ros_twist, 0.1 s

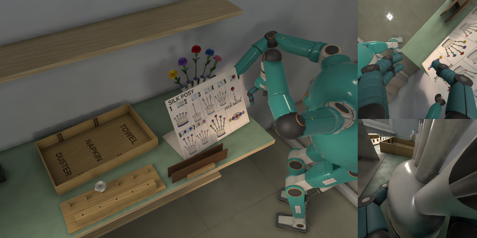R 727 -15 59, 75 64 -17, 66 -70 29, 86, tips 0 -55 145, 12 47 146, -12 49 146. L 371 198 253, 0 0 -100, 100 0 0, 60, tips 0 39 145, 12 -38 147, -12 -38 147. Base. Camera 385 1274 1159, 23 -68 -70, -95 -31 -1

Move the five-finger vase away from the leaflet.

right_twist: {linear: {x: 0.071, y: 0.089, z: -0.021}, angular: {x: 0.00, y: 0.00, z: 0.00}}
right_gripper: {position: 0.072}
right_thumb: {thumb_x: 0.000, thumb_y: 0.000, thumb_z: 0.000}
right_index: {index_x: 0.000, index_y: 0.000, index_z: 0.000}
right_middle: {middle_x: 0.000, middle_y: 0.000, middle_z: 0.000}
left_twist: {linear: {x: 0.000, y: 0.000, z: 0.000}, angular: {x: 0.00, y: 0.00, z: 0.00}}
left_gripper: {position: 0.060}
left_thumb: {thumb_x: 0.000, thumb_y: 0.000, thumb_z: 0.000}
left_index: {index_x: 0.000, index_y: 0.000, index_z: 0.000}
left_middle: {middle_x: 0.000, middle_y: 0.000, middle_z: 0.000}
cmd_vel: {linear: {x: 0.000, y: 0.000}, angular: {z: 0.00}}
